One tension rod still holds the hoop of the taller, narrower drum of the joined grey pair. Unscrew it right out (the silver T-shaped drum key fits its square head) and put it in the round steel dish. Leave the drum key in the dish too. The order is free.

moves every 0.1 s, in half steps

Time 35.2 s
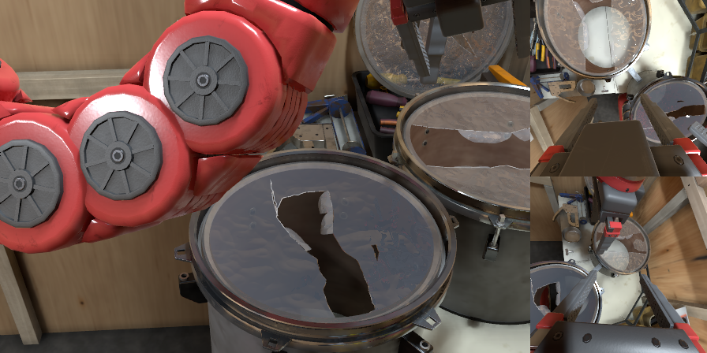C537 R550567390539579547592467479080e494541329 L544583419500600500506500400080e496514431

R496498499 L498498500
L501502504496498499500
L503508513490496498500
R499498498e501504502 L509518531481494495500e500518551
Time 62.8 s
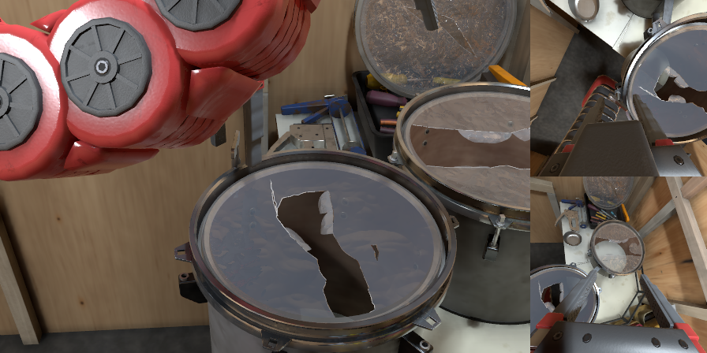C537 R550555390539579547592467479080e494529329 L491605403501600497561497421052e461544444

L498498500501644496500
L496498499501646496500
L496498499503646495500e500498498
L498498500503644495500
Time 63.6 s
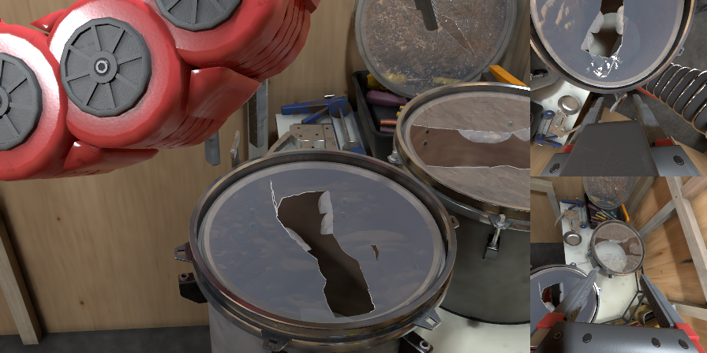C537 R550555390539579547592467479080e494529329 L491605403501600497421499439052e461544444

L499498498503644495500
L499498498503644495500
L496498499501646494500
L496498499501646494500
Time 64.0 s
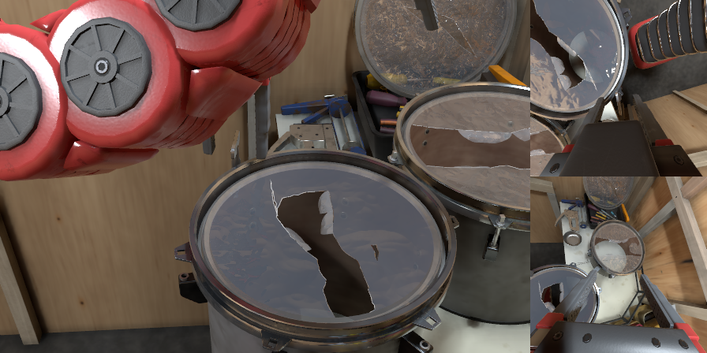C537 R550555390539579547592467479080e494529329 L491605403501600497404502528052e461544444

L498496500501644494500
L498498500503644495500
L498498500503644495500e500496500
L498498500501644494500
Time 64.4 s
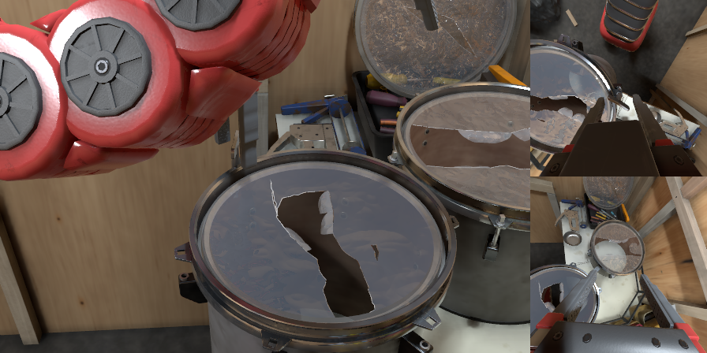C537 R550555390539579547592467479080e494529329 L491605403501600497456503590052e461544444

L498498500501644496500
L498498500501644496500
L499498498503646495500
L499498498501638494500
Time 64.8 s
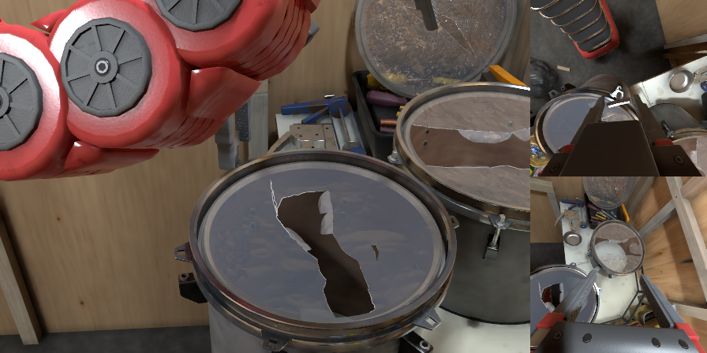C537 R550555390539579547592467479080e494529329 L491605403501600497538502593052e461544444

L498496500501598496500
L498498500500554498500
hold
L498498500500506500460
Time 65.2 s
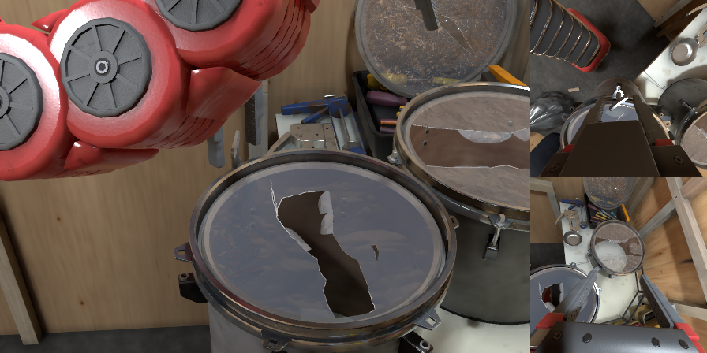C537 R550555390539579547592467479080e494529329 L491605403501600497566502575052e461545444

L498498500500500500460
L496498499500498500460
hold
L498498500
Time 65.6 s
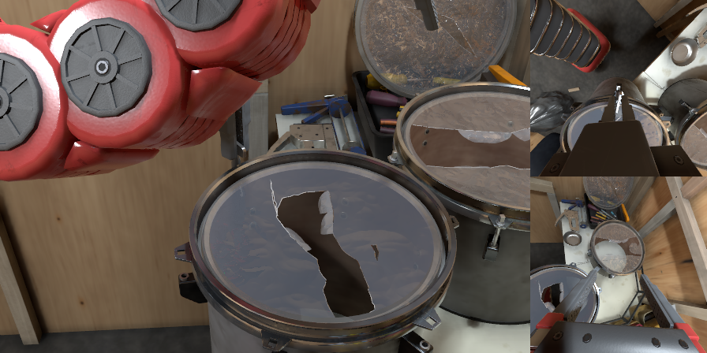C537 R550555390539579547592467479080e494529329 L491605403501600497565502576009e461545444

hold
hold
hold
L499498498500454502500
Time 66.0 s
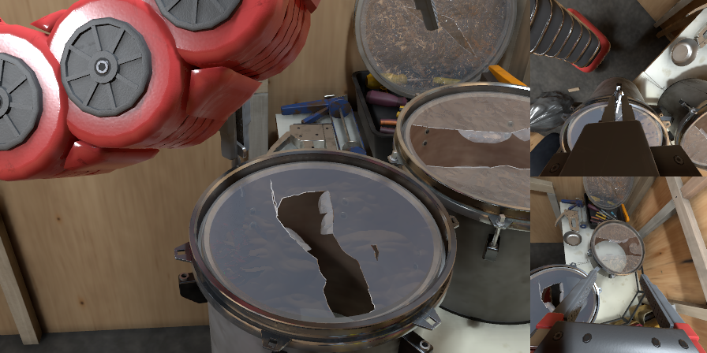C537 R550555390539579547592467479080e494529329 L491605403501600497565502576009e461545444

L499498498500408502500
L497498497499372504500
L496496499499362504500
L496498499497358503500
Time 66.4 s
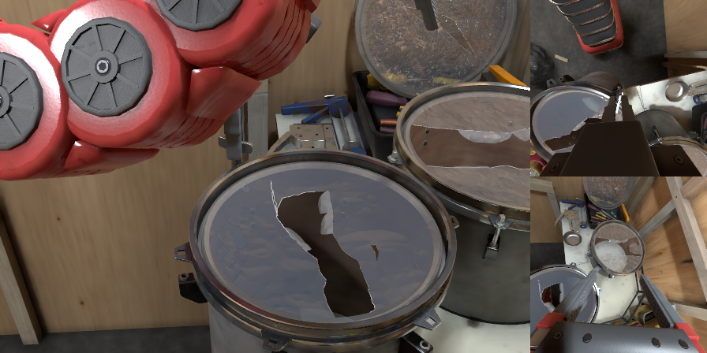C537 R550555390539579547592467479080e494529329 L491605403501600497511503599009e461545444

L497498497497356503500
L497498497497356505500
L499498498497356505500
L499498498497356505500
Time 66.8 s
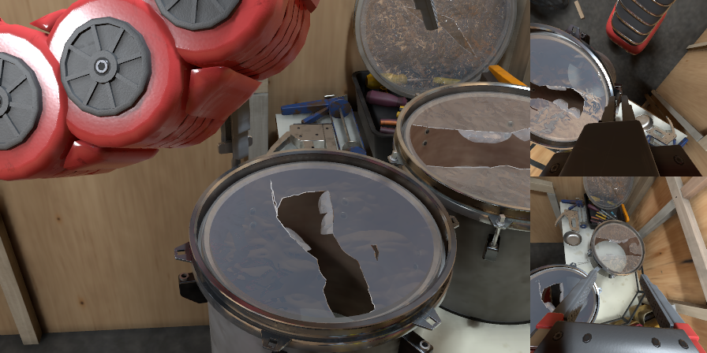C537 R550555390539579547592467479080e494529329 L491605403501600497427503568009e461545444

L499498498499354504500
L499498498499354504500
L498498500499356504500
L498498500497356505500
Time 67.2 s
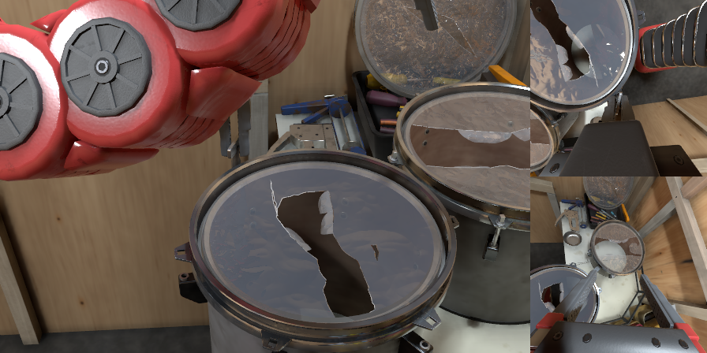C537 R550555390539579547592467479080e494529329 L491605403501600497400501501009e461544444

L498498500497356505500
L496496499497356505500
L496496499499356504500
L496496499499356504500
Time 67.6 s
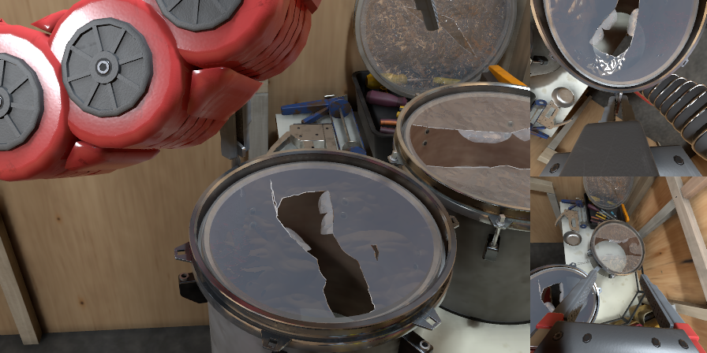C537 R550555390539579547592467479080e494529329 L491605403501600497432498427009e461544444

L497498497499354504500
L497498497497354505500
L497498497497356505500
L499498498497356505500
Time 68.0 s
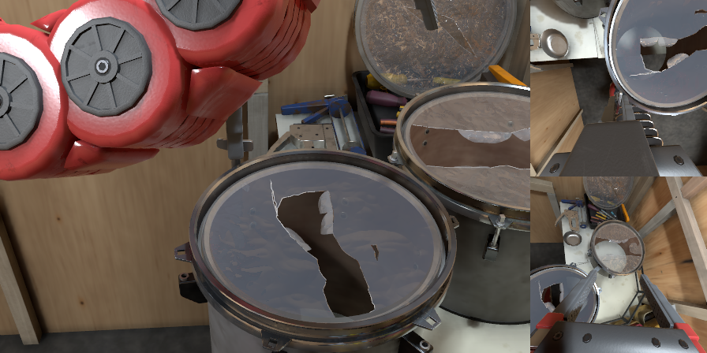C537 R550555390539579547592467479080e494529329 L491605403501600497509497400010e461544444

L499498498497356505500
L499498498497356503500
L499498498497356503500
L499498498497356503500
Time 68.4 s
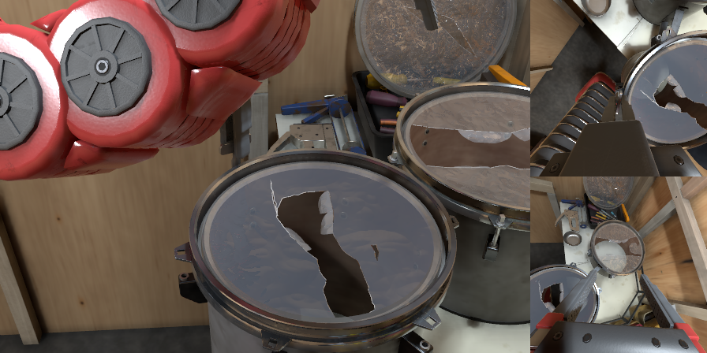C537 R550555390539579547592467479080e494529329 L491604403501600497585497448009e461545444

L499498498497354505500
L499498498497354505500
L499498498497362503540
L498498500500402502540
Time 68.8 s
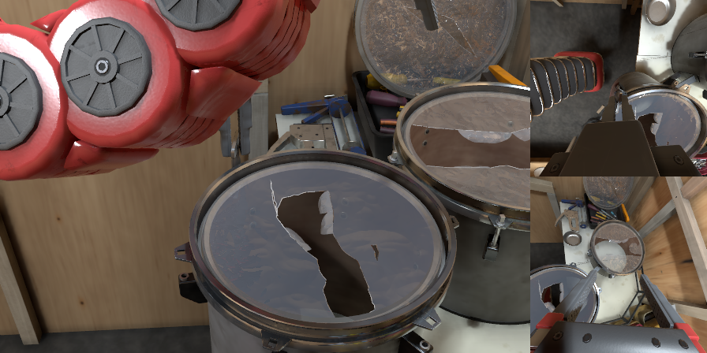C537 R550555390539579547592467479080e494529329 L491604403501600497598499518009e461545444

L498498500500446500540
L496498499500480500535
hold
hold
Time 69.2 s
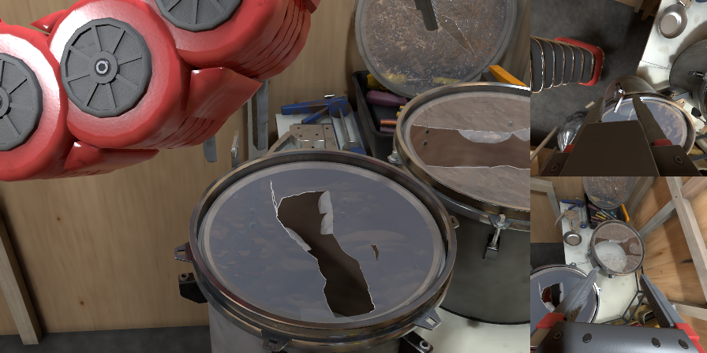C537 R550555390539579547592467479080e494529329 L491604403502600497591500540051e461545444

L498496500500508500500
L498496500500548498500
L498498500501592496500e504490501
L498498500501624496500
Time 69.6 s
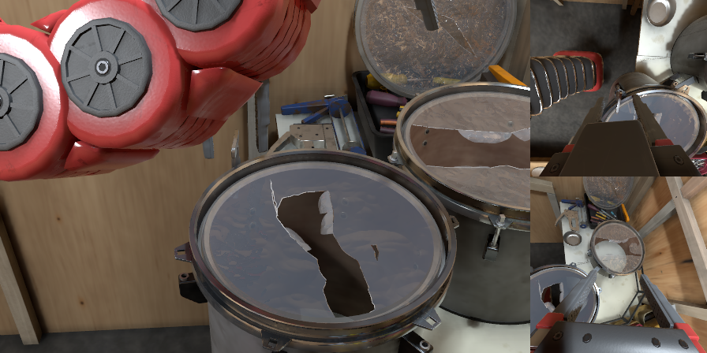C537 R550555390539579547592467479080e494529329 L491604403502600497599499510051e461544444

L499498498503638497500
L496498499503642497500
L498498500503644495500
L498498500501644494500e502496500
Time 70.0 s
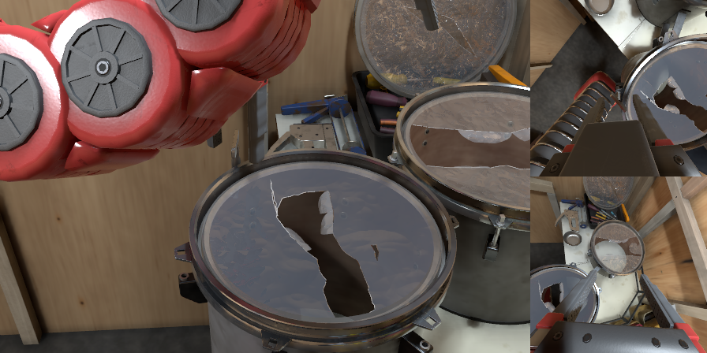C537 R550555390539579547592467479080e494529329 L491604403501600497575497434051e461544444

L498498500501646494500
L496498499501646496500
L496498499503644497500
L498498500503644495500
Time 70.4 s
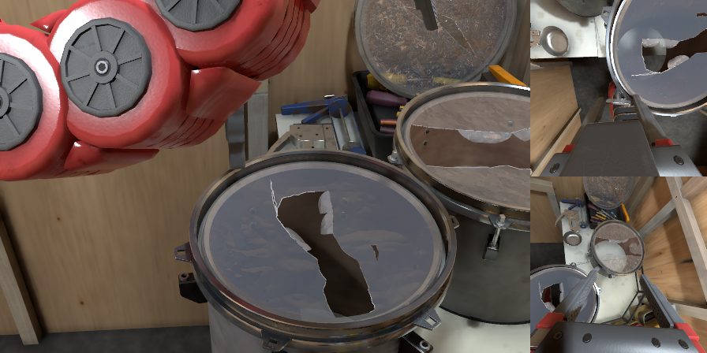C537 R550555390539579547592467479080e494529329 L491604403501600497502497400051e461544444

L499498498503644495500e500496498
L499498498501644494500
L498498500501644496500
L498498500503644497500
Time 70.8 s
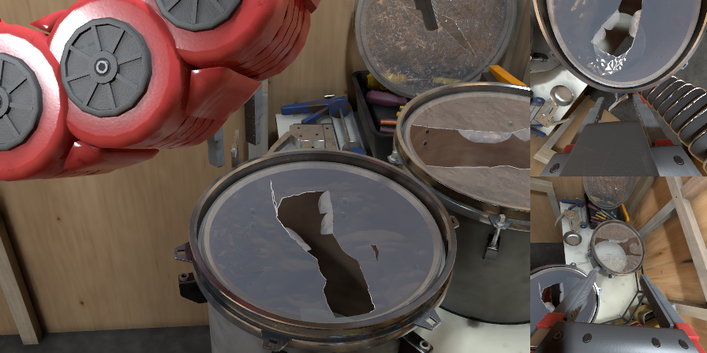C537 R550555390539579547592467479080e494529329 L491604403501600496434498424051e461544444

L498498500503644495500
L499498498501646494500e502496499
L498498500501646494500
L496496499501644494500
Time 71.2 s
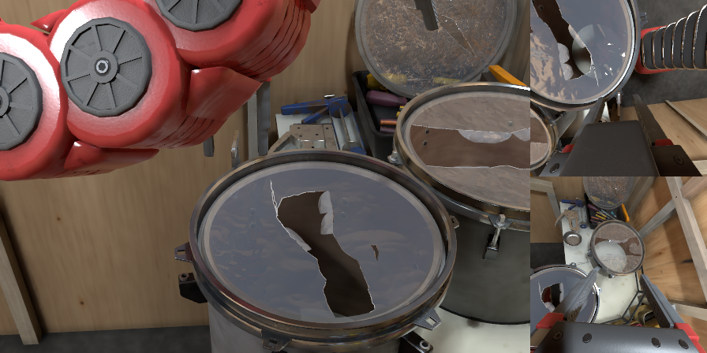C537 R550555390539579547592467479080e494529329 L491604403501600497400501509051e461544444

L496496499503644495500
L498498500503644495500
L498498500503644495500e500496500
L498498500501644496500
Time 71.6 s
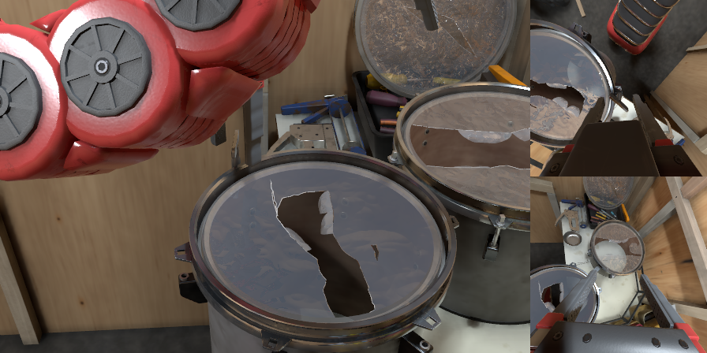C537 R550555390539579547592467479080e494529329 L491604403501600497439503579051e461544444

L498498500501644496500
L498498500501646496500
L498498500501646494500e502496500
L498498500501644494500
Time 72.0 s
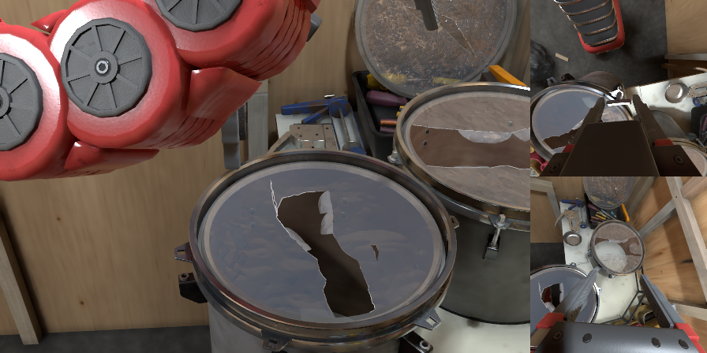C537 R550555390539579547592467479080e494529329 L491604403501600497508503600051e461544444

L497498497501636494500
L496498499501598496500
L498498500500554498500
hold
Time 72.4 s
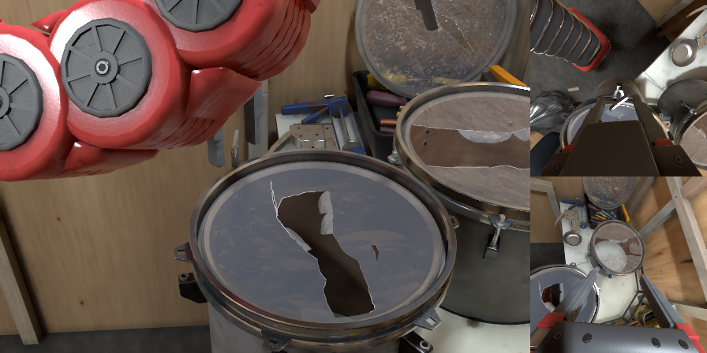C537 R550555390539579547592467479080e494529329 L491604403501600496566502575051e461544444

L498498500500506500460
L498498500500500500460
L496498499500500500460
L498498500500500500461
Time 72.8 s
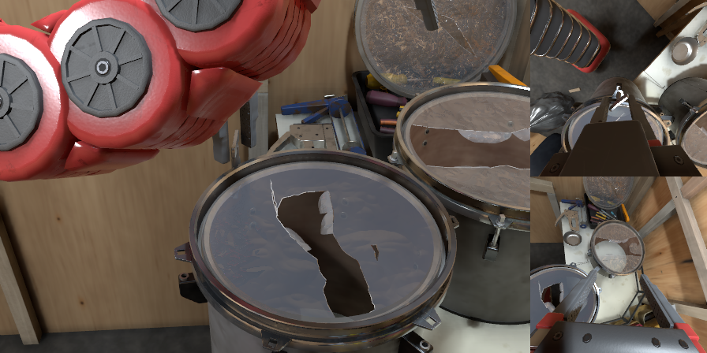C537 R550555390539579547592467479080e494529329 L491604403501600496567502575027e461544444

hold
hold
L497498497500500500497
hold
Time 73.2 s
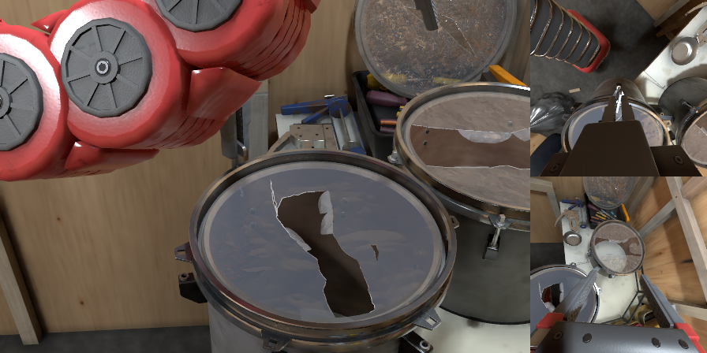C537 R550555390539579547592467479080e494529329 L491604403501600497567502574009e461544444

hold
hold
L497498497500452500500
L497498497500406502500
L497496497499372504504
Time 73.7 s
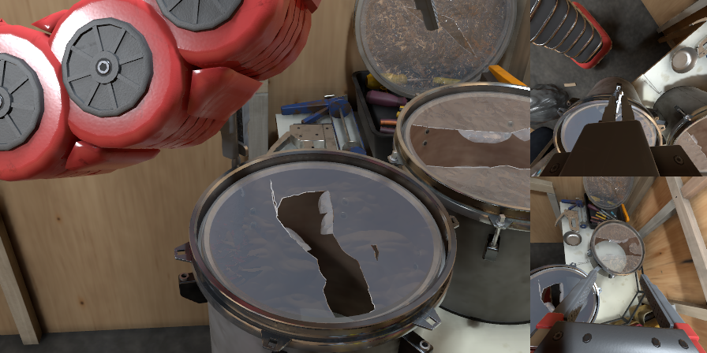C537 R550555390539579547592467479080e494529329 L491604403502600497549502587009e461544444

L497496497497360505500
L497496497497356505500
L497496497497356505500
L498498500497356503496
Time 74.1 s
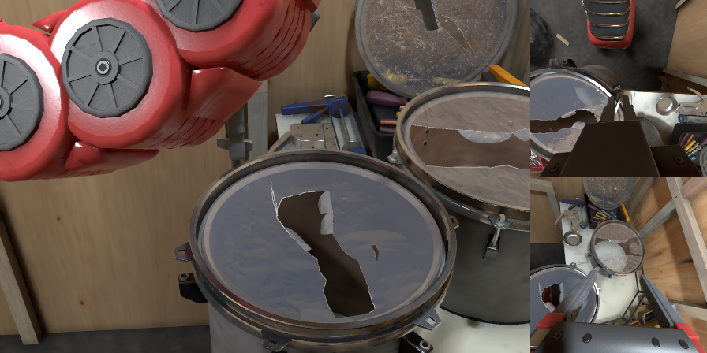C537 R550555390539579547592467479080e494529329 L491604403501600497471503596013e461544444

L498498500499356504500
L498498500499354504500
L499498498499354506500
L499498498497354505500
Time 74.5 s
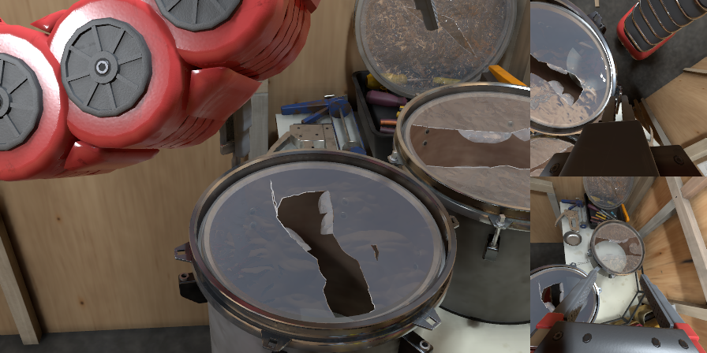C537 R550555390539579547592467479080e494529329 L491604403501600497409502542009e461544444

L499498498497356503500
L498498500497356503500
L498498500499356504500
L496498499499356506500
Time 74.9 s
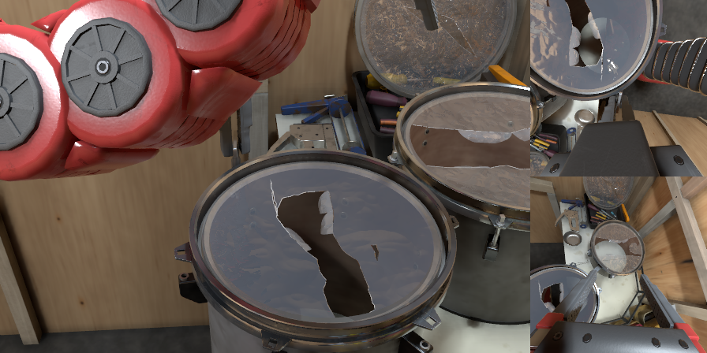C537 R550555390539579547592467479080e494529329 L491604403501600497408500461009e461544444

L496498499499356506500
L496498499497354505500
L496498499497354503500
L497498497497354503500
